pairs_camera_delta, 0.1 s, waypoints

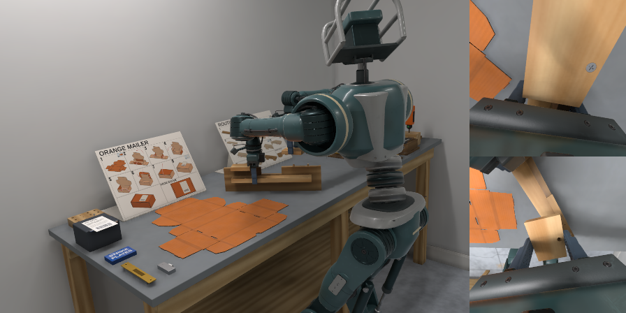R 243 -30 1636, 9 96 25, 50 -26 83, 57. L 92 97 1724, 9 96 25, 19 -26 94, 58. Base. Camera 590, -8 -97 -25

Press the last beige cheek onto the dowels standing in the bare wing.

R: position x=-8 y=+30 z=-9 rotation rx=-1.0 ry=-12.1 rz=-3.1 grip=-10 | L: position x=+0 y=+1 z=+0 rotation rx=-0.4 ry=-0.1 rz=-0.3 grip=-40 | base forward=+0 left=+0 turn_left=+0.0
